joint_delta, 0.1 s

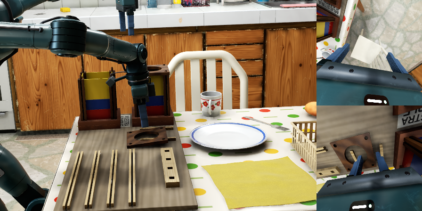R joints 88 14 -108 75 -93 70 -117, 532 -48 58, 10 -1 -99, 0 100 -1, 38. L joints 111 60 -99 87 -80 99 -138, 487 371 279, 1 0 -100, -26 97 0, 110. Torso joints 347. Base. Camera 515 -1469 532, 4 96 -29, 100 -5 -3

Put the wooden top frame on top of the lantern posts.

R490501498497493488494500 L500500500500500500500500 B500500500
